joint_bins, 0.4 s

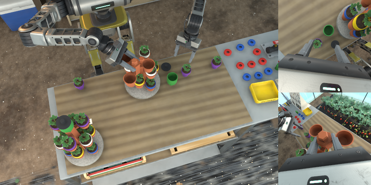R joints 116 27 -94 94 -81 45 18, 515 57 353, 46 65 -60, 82 -57 0, 42. L joints 82 76 -68 107 -83 84 -14, 440 329 184, 24 -24 -94, -71 -71 0, 72. Torso joints 365. Base. Camera 1114 -66 1325, -43 10 -90, 27 96 -3

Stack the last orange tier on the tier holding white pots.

143 115 120 163 106 114 178 73 104 135 117 115 122 96 103 167 128 128 128 128
